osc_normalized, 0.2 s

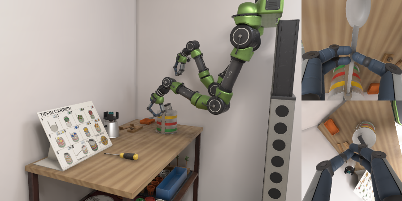R 581 -220 1242, 26 0 -97, -87 43 -23, 0, tips 0 -5 145, 12 4 146, -12 5 146. L 608 109 981, 8 0 -100, 100 4 8, 1, tips 0 10 129, 12 -9 130, -12 -8 130. Base. Camera -40 1642 1342, 40 -90 -15, -91 -41 2

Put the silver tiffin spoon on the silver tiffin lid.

[0.000, 0.000, 0.000, 0.000, 0.000, 0.000, 1.00, 0.000, 0.000, 0.000, 0.000, 0.000, 0.000, 0.000, 0.000, 0.000, 0.003, -0.037, 0.004, 0.000, 0.000, 0.000, 0.99, 0.000, 0.000, 0.000, 0.000, 0.000, 0.000, 0.000, 0.000, 0.000, 0.000, 0.000, 0.000]
